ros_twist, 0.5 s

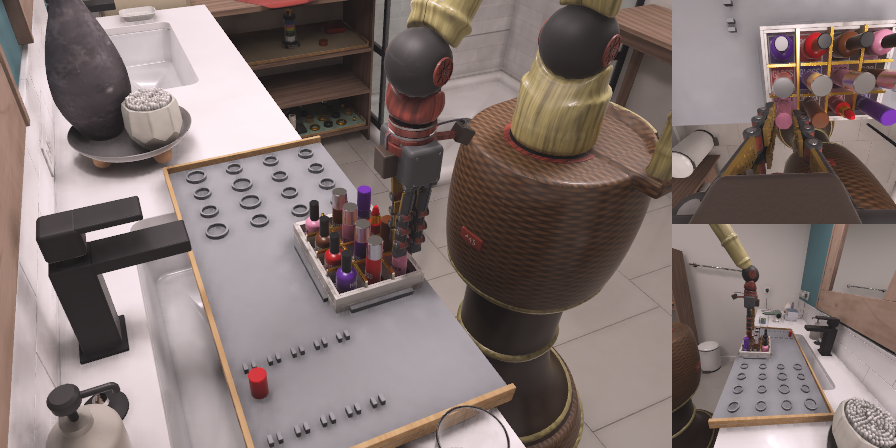R 458 89 109, 0 0 -100, -15 -99 0, 22. Base. Camera 874 585 648, -40 -67 -63, -86 52 0

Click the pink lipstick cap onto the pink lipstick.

twist: {linear: {x: -0.001, y: -0.001, z: 0.011}, angular: {x: 0.00, y: 0.00, z: 0.00}}
gripper: {position: 0.012}
cmd_vel: {linear: {x: 0.000, y: 0.000}, angular: {z: 0.000}}
